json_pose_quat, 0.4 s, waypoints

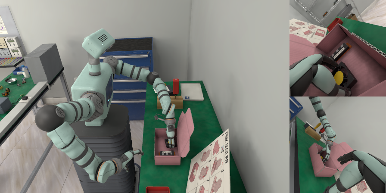R 265 -387 970, 35 35 -87, 61 61 50, 81, tips 13 -11 103, 18 88 105, 3 90 106. L 447 -148 846, 0 0 -100, -16 99 0, 54, tips 12 -6 104, 17 -73 105, 3 -73 105. Base. Camera 389 -1016 1745, -7 84 -55, 100 4 -6
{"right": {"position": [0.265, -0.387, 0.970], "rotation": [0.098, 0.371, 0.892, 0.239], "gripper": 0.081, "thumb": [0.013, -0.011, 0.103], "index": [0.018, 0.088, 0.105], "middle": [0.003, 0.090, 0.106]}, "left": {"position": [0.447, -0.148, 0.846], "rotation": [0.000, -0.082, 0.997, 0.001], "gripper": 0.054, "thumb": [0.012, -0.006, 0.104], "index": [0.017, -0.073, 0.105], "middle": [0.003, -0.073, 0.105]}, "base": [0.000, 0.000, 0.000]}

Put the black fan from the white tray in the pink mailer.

{"right": {"rotation": [0.098, 0.371, 0.892, 0.238], "thumb": [0.013, -0.010, 0.103], "middle": [0.004, 0.089, 0.106]}, "left": {"rotation": [0.001, -0.087, 0.996, -0.001], "gripper": 0.059, "thumb": [0.012, -0.003, 0.104], "index": [0.017, -0.076, 0.105], "middle": [0.003, -0.076, 0.105]}, "base": [0.000, 0.001, 0.000]}
